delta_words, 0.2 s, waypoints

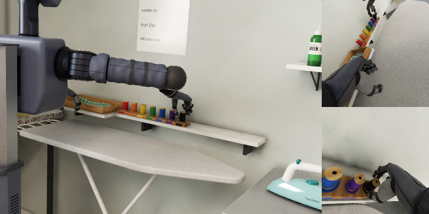R 130 379 1800, 20 97 14, 79 -24 56, 44, tips 15 17 124, 24 76 125, 6 76 126, -10 40 66, -22 40 59. L -439 421 1912, 8 100 2, -99 9 -13, 45, tips 15 -17 124, 21 -77 125, 4 -76 126, -13 -78 122, -28 -79 109. Base. Camera 1403, 1 19 98, 100 -7 0

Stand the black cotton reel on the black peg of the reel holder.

R up 15 close 1t500500500i500500500m500500500r500500499l501500501 L up 3 open 1t500500500i500500500m500500500r500500500l500500500 B500500500
